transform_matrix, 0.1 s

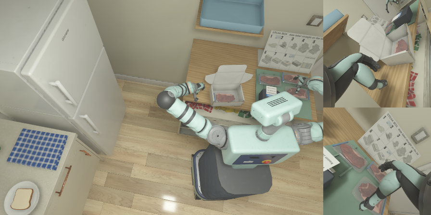R 457 -435 1019, 0 1 -100, 98 -20 0, 81, tips 13 -16 100, 18 95 100, 4 96 102. L 431 229 1016, 11 -13 -99, -63 75 -17, 35, tips 13 -15 104, 18 -63 105, 3 -63 105. Base. Camera -291 491 2250, 44 0 -90, -2 -100 -1
right matrix: 0.196 0.981 -0.003 0.457 0.981 -0.196 0.007 -0.435 0.006 -0.005 -1.000 1.019; gripper: 0.081; thumb: 0.013 -0.016 0.100; index: 0.018 0.095 0.100; middle: 0.004 0.096 0.102
left matrix: -0.766 -0.633 0.110 0.431 -0.642 0.755 -0.133 0.229 0.001 -0.172 -0.985 1.016; gripper: 0.035; thumb: 0.013 -0.015 0.104; index: 0.018 -0.063 0.105; middle: 0.003 -0.063 0.105
base: 0.000 0.000 0.000

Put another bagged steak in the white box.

right matrix: 0.222 0.975 0.002 0.457 0.975 -0.222 0.001 -0.485 0.002 0.002 -1.000 1.001; index: 0.018 0.095 0.101; middle: 0.004 0.097 0.102
left matrix: -0.766 -0.633 0.110 0.431 -0.642 0.755 -0.134 0.229 0.002 -0.173 -0.985 1.016
